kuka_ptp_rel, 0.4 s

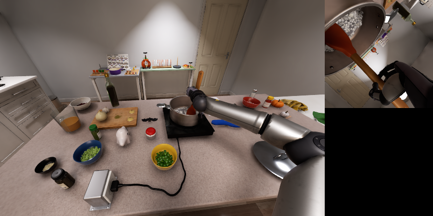R joints 125 50 57 95 -154 -46 7, 678 -265 1180, 67 -72 -18, 73 68 0, 7, tips 15 25 90, 15 52 91, 5 38 53, -8 37 47. Torso joints 775. Base. Head -6 35. Camera 138 -11 1465, 81 -8 -58, -10 -99 0

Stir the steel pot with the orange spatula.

PTP_REL {A1 -4.24, A2 -6.68, A3 -1.00, A4 -17.36, A5 3.62, A6 10.86, A7 -2.28}
GRIP(0.0)
